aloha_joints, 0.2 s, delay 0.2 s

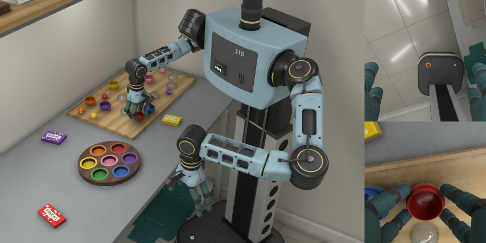R joints -52 33 29 128 43 -84 -12, 213 -415 37, 0 0 -100, 98 22 0, 35, tips 19 -25 131, 19 26 131, -19 26 131, -19 -26 131. L joints 56 45 -72 113 -114 93 -27, 411 151 136, 0 0 -100, 0 -100 0, 112, tips 19 66 131, 19 -66 131, -19 -66 131, -19 66 131. Torso joints 776. Base. Camera 986 787 1051, -52 -61 -59, -77 64 2
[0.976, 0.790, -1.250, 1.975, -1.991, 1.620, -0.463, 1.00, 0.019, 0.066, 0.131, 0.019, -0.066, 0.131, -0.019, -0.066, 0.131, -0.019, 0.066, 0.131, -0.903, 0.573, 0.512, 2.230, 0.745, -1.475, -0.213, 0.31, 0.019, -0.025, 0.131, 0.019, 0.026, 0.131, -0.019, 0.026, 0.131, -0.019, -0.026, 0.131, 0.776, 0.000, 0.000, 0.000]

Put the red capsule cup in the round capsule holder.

[0.976, 0.790, -1.250, 1.975, -1.991, 1.619, -0.463, 1.00, 0.019, 0.066, 0.131, 0.019, -0.066, 0.131, -0.019, -0.066, 0.131, -0.019, 0.066, 0.131, -0.923, 0.575, 0.575, 2.290, 0.786, -1.532, -0.204, 0.16, 0.019, -0.022, 0.130, 0.019, 0.020, 0.130, -0.019, 0.020, 0.130, -0.019, -0.020, 0.130, 0.776, 0.000, 0.000, 0.000]
